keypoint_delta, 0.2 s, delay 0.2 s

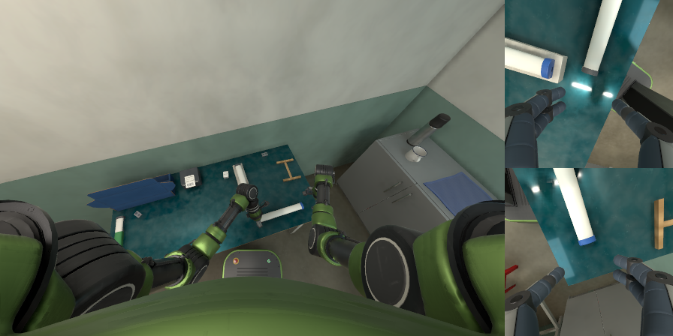R 340 928 340, -3 100 7, -9 -7 99, 70, tips 0 -44 146, 12 44 147, -12 42 146. L 9 918 237, -1 100 4, 49 4 -87, 67, tips 0 43 146, 12 -42 147, -12 -41 147. Base. Camera 1060, 0 86 51, 100 0 0

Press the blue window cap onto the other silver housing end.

done
